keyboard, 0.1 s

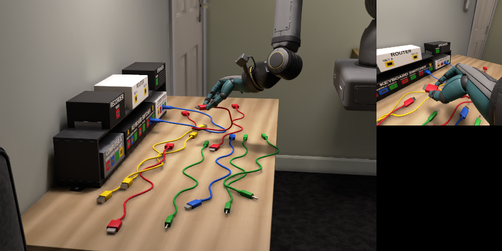R 46 303 1242, -72 68 -14, -26 -8 96, 8, tips 15 25 105, 13 52 106, 6 38 53. Base. Camera 1165, 0 28 96, 100 1 0

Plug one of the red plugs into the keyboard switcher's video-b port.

> a9 f6 w9 e4 x8
